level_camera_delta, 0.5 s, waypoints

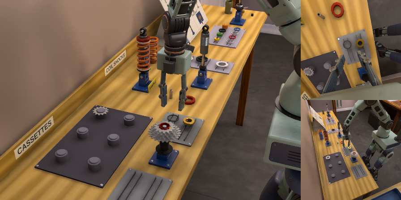R 71 709 1137, -1 100 -2, 91 0 -42, 49. Base. Camera 806, 0 53 85, 100 0 0

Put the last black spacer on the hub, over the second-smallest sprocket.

R506552532503495499500 B500500500
